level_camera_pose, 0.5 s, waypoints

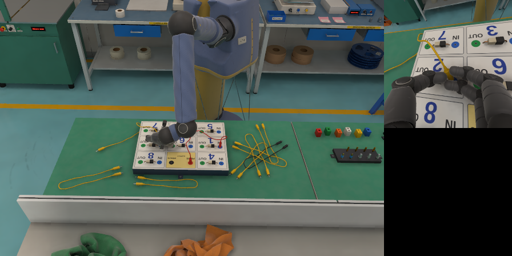R -146 1127 1098, -21 76 61, 97 24 3, 0, tips 0 -13 160, 15 11 161, -15 3 156. Base. Camera 1194, 1 68 73, 100 -2 0
R463782525479576561597524503000t500500500i500500500m500500500 B500500500

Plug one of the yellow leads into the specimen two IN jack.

R464781522t500505497i500490493m500501501
